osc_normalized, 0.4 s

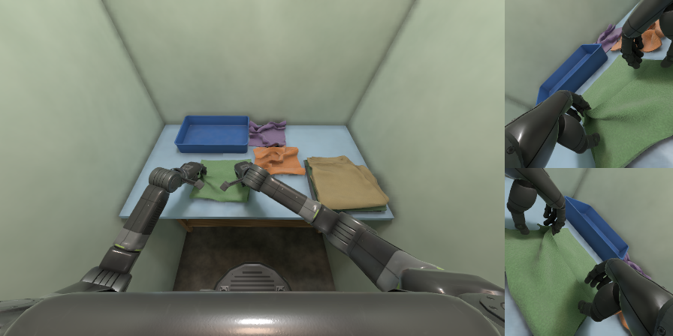R 486 51 43, 12 5 -99, 92 36 13, 35, tips 15 22 124, 21 72 126, 4 72 125, -13 72 122, -27 75 110. L 486 230 42, 13 -3 -99, -96 24 -13, 42, tips 15 -21 125, 21 -78 125, 4 -78 125, -13 -73 122, -27 -75 109. Base. Head 0 52. Camera 67 1 665, 62 0 -79, 0 -100 0

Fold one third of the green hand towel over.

[0.218, -0.034, 0.148, -0.028, 0.059, -0.070, 0.26, 0.000, 0.000, 0.000, 0.000, 0.000, 0.000, 0.000, 0.000, 0.000, 0.000, 0.000, 0.000, 0.000, 0.000, 0.000, 0.216, 0.029, 0.153, 0.016, 0.065, 0.047, 0.23, 0.000, 0.000, 0.000, 0.004, 0.024, 0.001, -0.001, 0.025, 0.003, 0.000, 0.000, 0.000, 0.000, 0.000, 0.000, 0.000, 0.000, 0.000, 0.000, 0.000]
